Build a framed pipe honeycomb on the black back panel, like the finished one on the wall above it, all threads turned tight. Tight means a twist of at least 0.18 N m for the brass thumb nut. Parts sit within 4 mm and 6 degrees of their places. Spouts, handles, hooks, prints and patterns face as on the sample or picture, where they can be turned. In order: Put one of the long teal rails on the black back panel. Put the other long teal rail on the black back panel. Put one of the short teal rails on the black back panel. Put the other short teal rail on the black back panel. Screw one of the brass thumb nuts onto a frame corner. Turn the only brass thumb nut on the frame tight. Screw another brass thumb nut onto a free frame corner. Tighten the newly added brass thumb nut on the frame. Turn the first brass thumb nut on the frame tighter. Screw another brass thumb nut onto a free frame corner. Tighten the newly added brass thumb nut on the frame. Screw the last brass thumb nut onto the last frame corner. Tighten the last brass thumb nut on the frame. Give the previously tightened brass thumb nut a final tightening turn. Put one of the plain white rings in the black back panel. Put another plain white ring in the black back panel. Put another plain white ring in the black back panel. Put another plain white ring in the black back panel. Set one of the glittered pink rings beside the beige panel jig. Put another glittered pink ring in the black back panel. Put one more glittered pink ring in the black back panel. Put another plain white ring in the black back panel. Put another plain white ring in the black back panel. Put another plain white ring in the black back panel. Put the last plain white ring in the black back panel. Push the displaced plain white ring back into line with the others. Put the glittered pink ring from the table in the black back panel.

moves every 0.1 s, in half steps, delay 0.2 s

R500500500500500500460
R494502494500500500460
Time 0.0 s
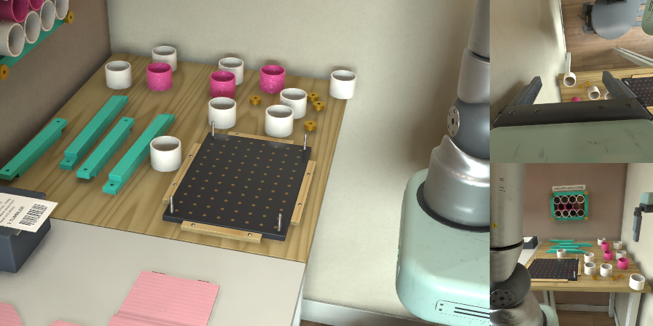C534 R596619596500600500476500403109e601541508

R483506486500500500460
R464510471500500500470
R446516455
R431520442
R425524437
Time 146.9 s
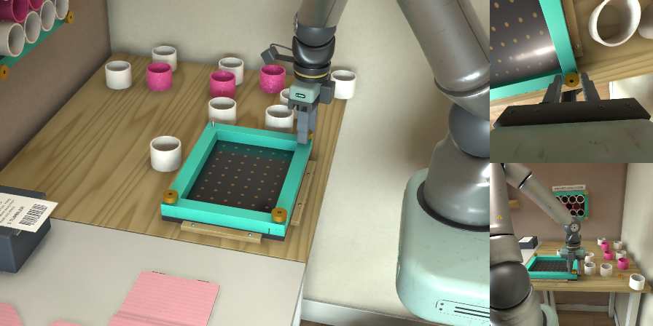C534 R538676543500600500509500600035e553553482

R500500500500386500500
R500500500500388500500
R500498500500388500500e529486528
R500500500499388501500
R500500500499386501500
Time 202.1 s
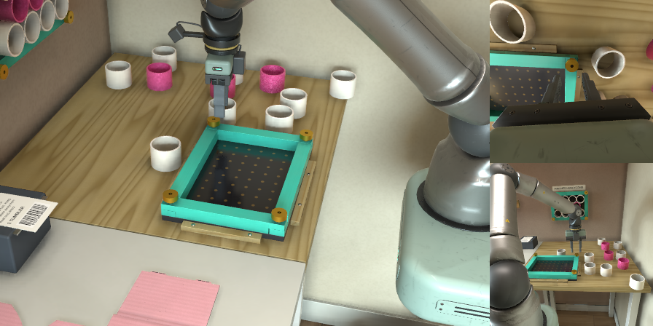C534 R498668553500600500497500600037e536566483

R544500489499416499500
R544500489499416499500
R544500489500418500500
R544498489500418500500
R544500489500416500500
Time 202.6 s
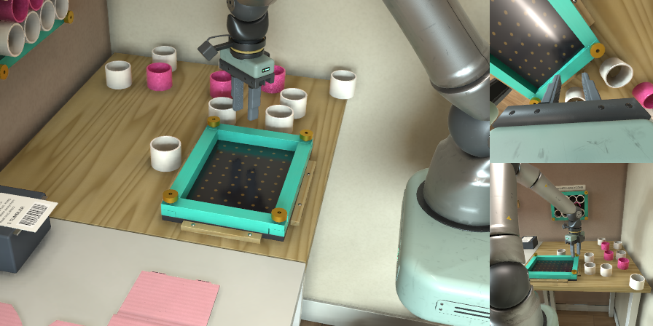C534 R511669550500600500422500562037e550555489

R545500490500416500500
R544500489500418500500
R544500489499418499500
R544500489499416499500
R544500489500418500500
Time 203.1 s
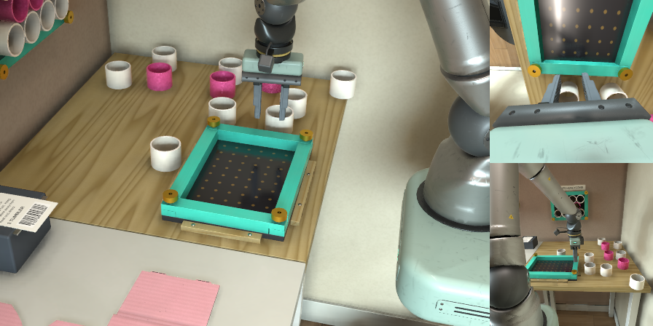C534 R522668547499600500400499496037e563548495

R542500490500420500500
R539500490500422500500
R535500492500430500500
R530504492501444499500
R522516494501460499500
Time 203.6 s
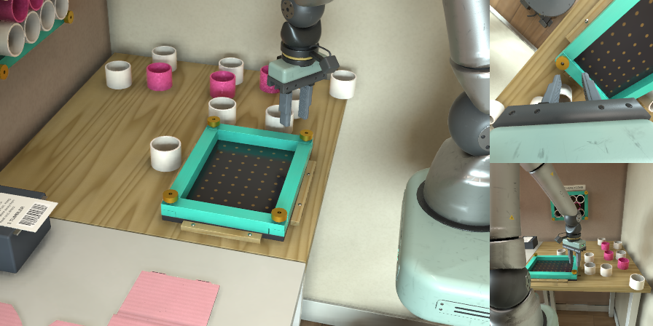C534 R533669545499600500431499428037e575544498

R513532495500476500500
R507538498499490499500
R501532501
R500520500500500500500
hold
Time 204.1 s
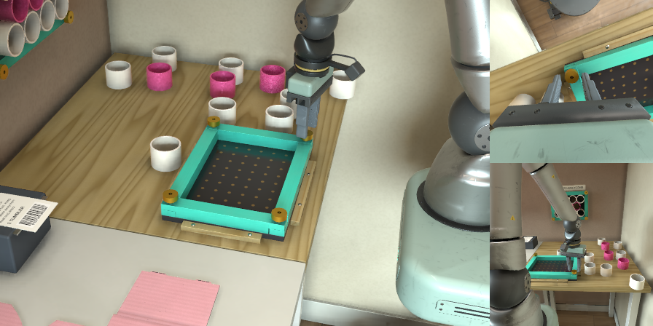C534 R538675543500600500452500412037e571545500

R500502500
hold
hold
R500500497500500500482
hold
hold
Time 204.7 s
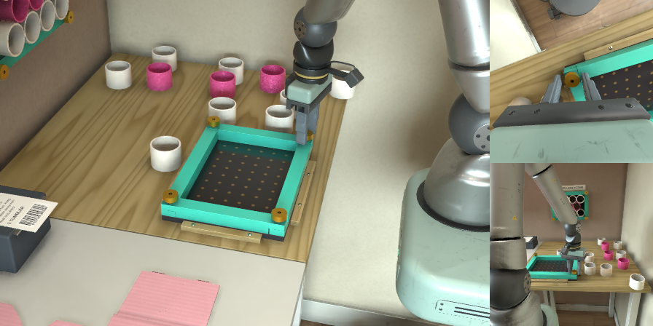C534 R538677543500600500452500412036e570545501

R501500499500508500500e496500493
R501500499500546500500e490502488
R501500499500586500500
R501500499500606500500
R501500499500610500500
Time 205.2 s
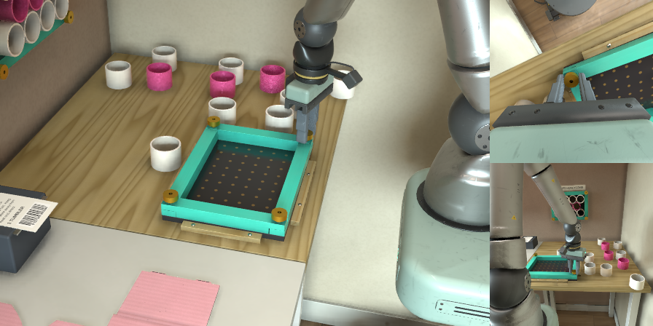C534 R537677543500600500434500425026e568546499

R501500499500610500500
R501500499500612500500
R500500497500612500500e472510468
R500500497500612500500
R499500499500610500500
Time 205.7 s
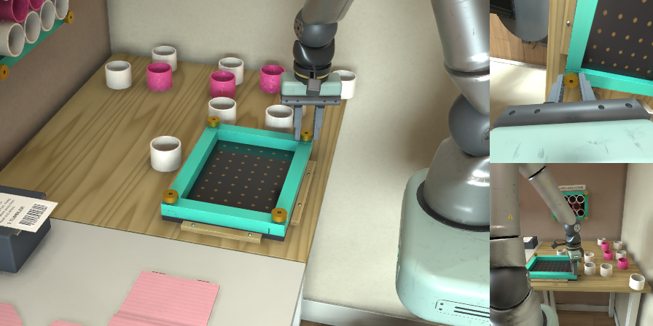C534 R538677543500600500402500518026e563548493

R499500499500610500500
R499500499500612500500
R499500499501612499500
R499500499501604499500
R500500500500594500504e459530461
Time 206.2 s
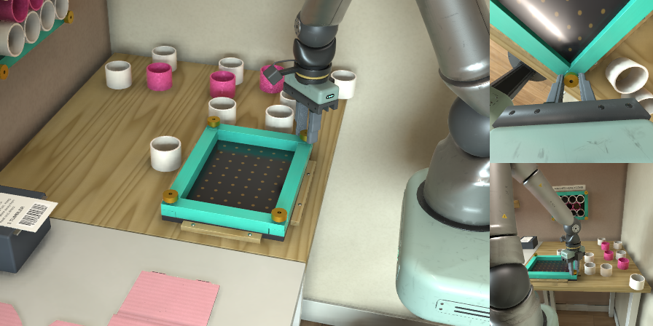C534 R538677543500600500472500596026e555552484

R500500500499578501500
R500500500500564500500
R503500500500542500500
hold
hold
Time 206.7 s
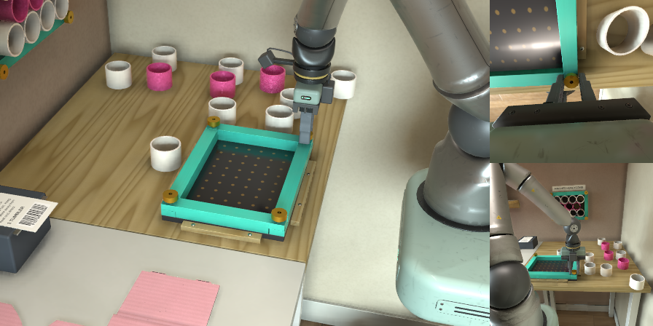C534 R537677543500600500529500596026e547558477

R500500500500500500500
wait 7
R500500500500500500512
hold
hold
R500492500500504500500
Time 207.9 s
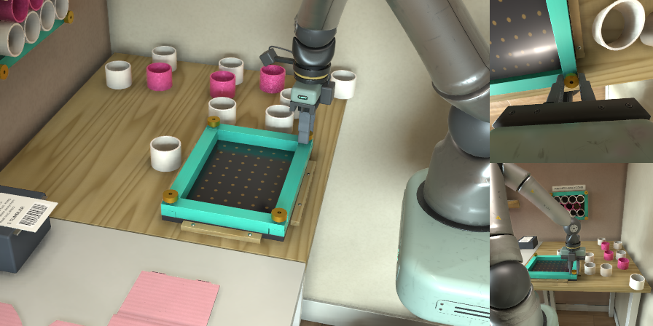C534 R537677543500600500532500595038e547558477

R501478499
R494466503500496497500
R483460512498484496479
R461468526498464493500
R440484543498442490500
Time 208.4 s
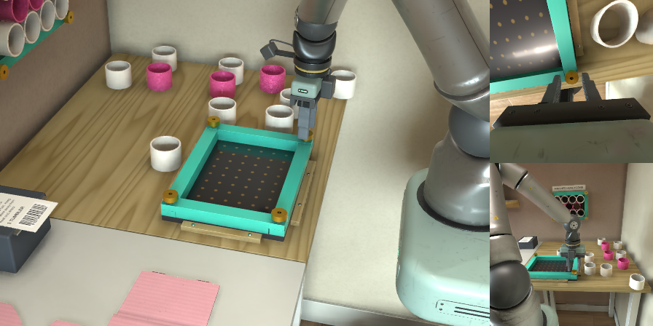C534 R536672544501600500531500595038e550556474

R424498551500428489500
R419500556500422489500
R418500557503422489500
R417500559505422489500
R415500557507420490500
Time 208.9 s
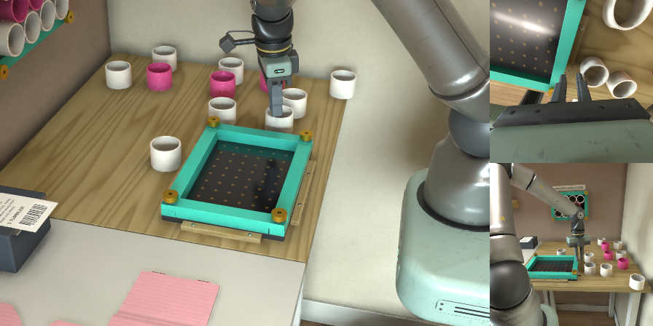C534 R518668556510599503471500596017e539563484

R414500559508420491500
R412500560510422493500
R411500562510422496500e474530533
R412500560511422497500
R410500560513420498500
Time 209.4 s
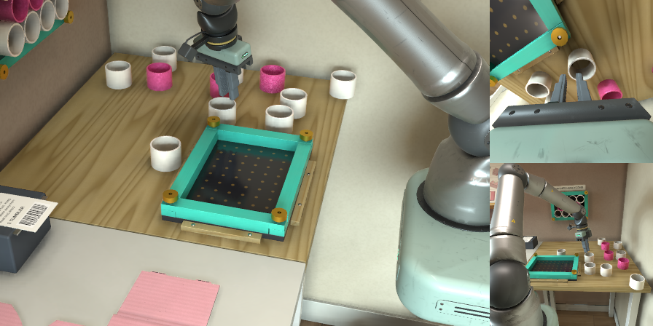C534 R492668574510597521410500544017e530572494

R408498559514420500500
R408498559513422501500
R407498558513420504500
R407500558511420505500
R407498555512420508500
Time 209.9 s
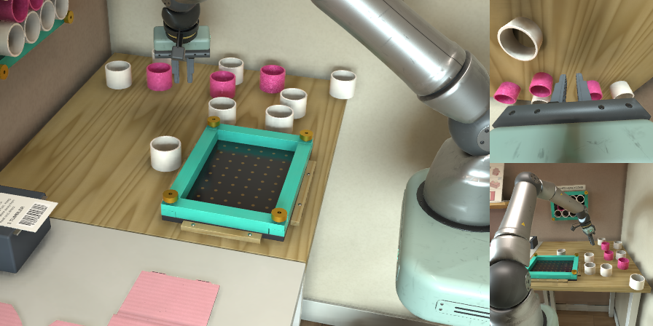C534 R470668589493594533403501477017e527578508

R405498553510420510500
R408498550509422511500
R412500546506426511500
R423502540505436513500
R439508533503448511500
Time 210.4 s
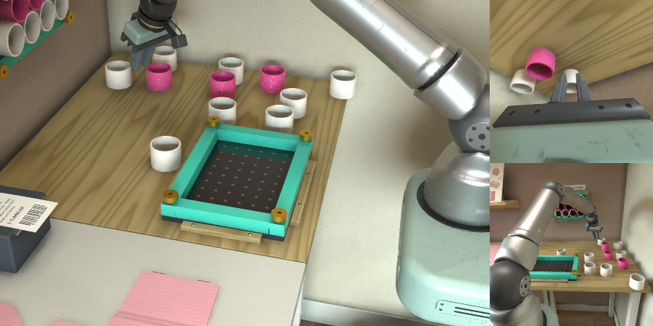C534 R444668603464590525444501417017e530590534

R461514521502464507500
R480516509500482503500
R490510502500494503500
R497506500
hold
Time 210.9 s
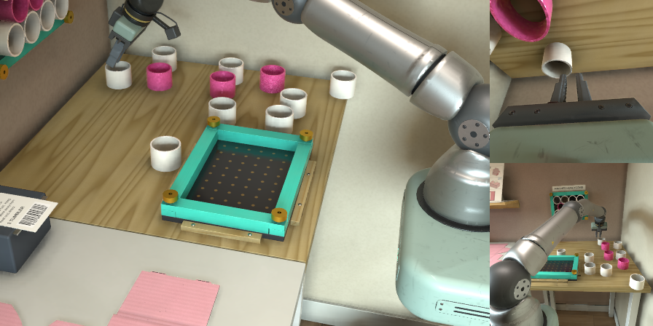C534 R432671610452587512476500403017e529606545

R500500500
hold
R500506500
R500516500
R499526499
R500530500
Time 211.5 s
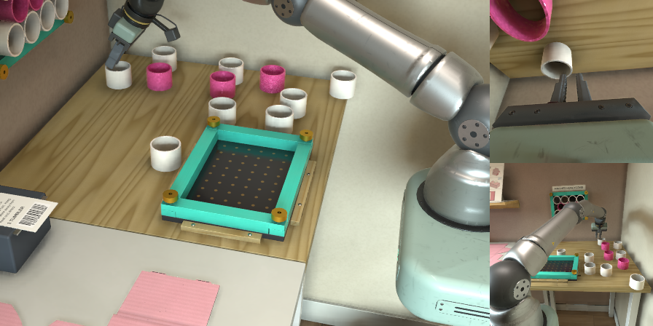C534 R432672610452587512476500403017e529607545

R500526500
R500518500
R500510500
hold
hold
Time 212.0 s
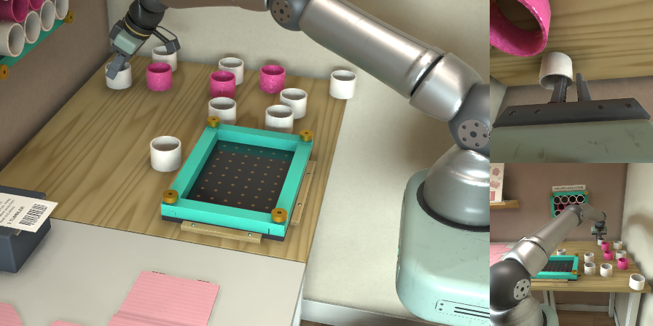C534 R432678610452587512476500403017e529609546

R500500500500498500484
hold
hold
hold
hold
